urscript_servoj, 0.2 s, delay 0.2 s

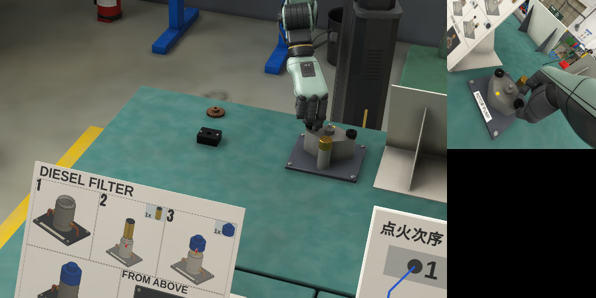R joints -82 -14 134 11 -84 -17, 72 368 94, 0 0 -100, -20 98 0, 9, tips 13 37 149, 27 76 150, 8 53 84, -13 50 75. Torso joints 727. Base. Camera 312 1957 1099, -1 -82 -57, -100 0 2
servoj([-1.4337, -0.2469, 2.3356, 0.1984, -1.4671, -0.2920])
rq_move(236)
set_thumb([0.013, 0.037, 0.149])
set_index([0.027, 0.076, 0.150])
set_middle([0.008, 0.053, 0.084])
set_ring([-0.013, 0.050, 0.075])
set_torso([0.727])
set_base([0.000, 0.000, 0.0000])

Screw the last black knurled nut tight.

servoj([-1.4364, -0.2474, 2.3374, 0.1957, -1.4686, -0.2891])
rq_move(233)
set_thumb([0.022, 0.034, 0.148])
set_index([0.020, 0.081, 0.150])
set_base([0.000, 0.000, -0.0004])
